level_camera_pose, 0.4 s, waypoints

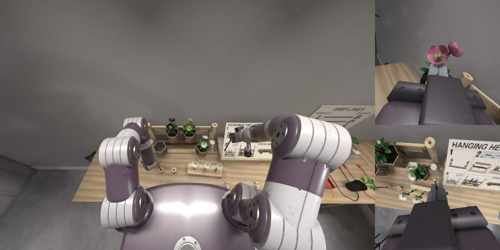R 257 608 390, -13 87 48, 96 0 27, 5. L -361 680 431, -67 -4 74, 73 -19 65, 5. Base. Head 0 52. Camera 1815, 0 79 62, 100 0 0
R564652348487587548596500527005 L410670358433496574573481565005 B500500500 E500500

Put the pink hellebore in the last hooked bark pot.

R565652347487587548596500527000 L448670357433493574573478565000
